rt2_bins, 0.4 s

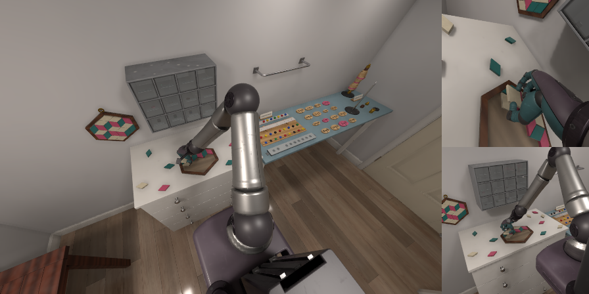R 558 108 48, 0 0 -100, 88 47 0, 17, tips 17 24 107, 18 68 108, 6 44 67, -10 41 59, -22 41 53. Base. Camera 12 122 797, 57 -26 -78, -42 -91 0

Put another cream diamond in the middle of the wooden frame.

0 122 84 118 128 128 131 250 128 128 128 128 128 128 128 128 128 128 128 128 128 128 128 128 128 128
